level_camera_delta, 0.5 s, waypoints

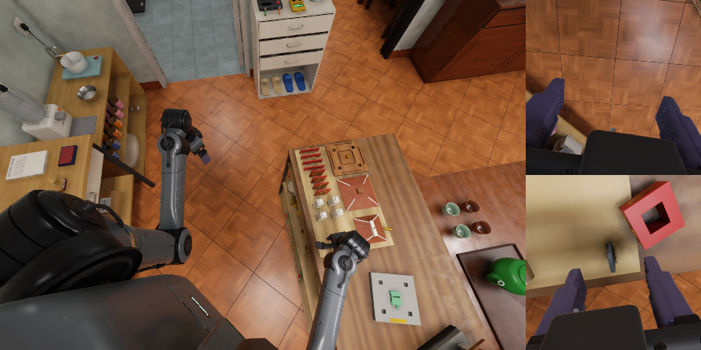R 281 882 31, 0 100 0, 16 0 -99, 60. L -258 734 379, 0 100 0, 76 0 -65, 94. Base. Head 41 69. Camera 1762, 0 93 36, 100 0 0

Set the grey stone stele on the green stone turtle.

R499512502500500500500 B500500500
